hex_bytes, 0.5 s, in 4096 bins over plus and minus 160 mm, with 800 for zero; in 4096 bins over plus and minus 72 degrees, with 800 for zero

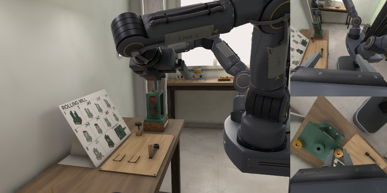R 60 221 1300, 0 100 -1, 51 0 -86, 25. L 57 70 656, 39 47 79, 90 -2 -43, 110. Base. Camera 459, -1 19 98, 100 5 0

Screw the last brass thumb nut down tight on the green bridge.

7FC804802800801809A2D7FD7FC7FF800800800000800800800
